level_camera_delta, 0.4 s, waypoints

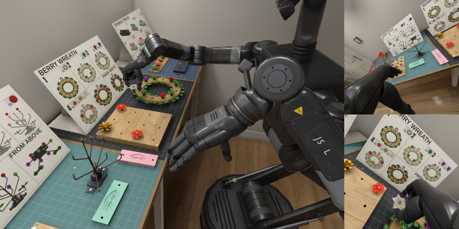R -167 520 896, 0 100 0, -97 0 26, 18, tips 15 23 124, 15 69 125, 6 44 64, -10 41 57, -21 40 52. L 68 362 328, 0 100 0, 100 0 4, 96, tips 15 12 123, 21 -106 124, 4 -106 125, -13 -107 122, -28 -104 102. Base. Camera 633, 1 61 80, 100 -2 0

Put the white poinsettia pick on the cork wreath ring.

R506502602500498500486t500511497i501489498m500501499r500501499l500501499 L500500500500500500500 B499500500
